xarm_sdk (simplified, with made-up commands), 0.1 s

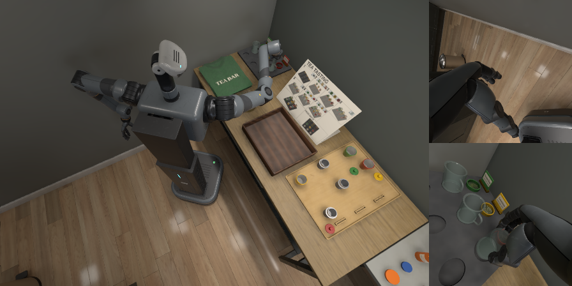R 742 -426 944, -2 -1 -100, 94 -33 -1, 48, tips 17 13 124, 26 78 125, 6 78 125, -14 42 57. L 97 473 682, -15 -50 -85, 44 -80 40, 96, tips 17 13 122, 29 -106 123, 6 -107 125, -18 -107 121. Base. Camera -420 -333 2000, 39 13 -91, 24 -97 -4
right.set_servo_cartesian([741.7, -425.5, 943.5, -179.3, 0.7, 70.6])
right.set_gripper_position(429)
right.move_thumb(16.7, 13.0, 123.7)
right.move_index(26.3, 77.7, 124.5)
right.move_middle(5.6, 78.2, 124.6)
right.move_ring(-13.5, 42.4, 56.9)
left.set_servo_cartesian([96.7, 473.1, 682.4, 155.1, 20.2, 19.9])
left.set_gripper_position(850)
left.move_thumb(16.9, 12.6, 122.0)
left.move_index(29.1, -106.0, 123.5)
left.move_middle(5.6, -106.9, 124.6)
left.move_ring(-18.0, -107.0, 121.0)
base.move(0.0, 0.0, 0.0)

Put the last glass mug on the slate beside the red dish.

right.set_servo_cartesian([741.8, -425.3, 936.7, -179.5, 0.7, 70.6])
right.set_gripper_position(299)
right.move_thumb(17.8, 29.9, 121.7)
right.move_index(25.4, 69.2, 123.5)
right.move_middle(5.6, 69.5, 122.6)
right.move_ring(-13.3, 41.6, 57.3)
left.set_servo_cartesian([96.4, 473.0, 682.5, 155.1, 20.2, 19.9])
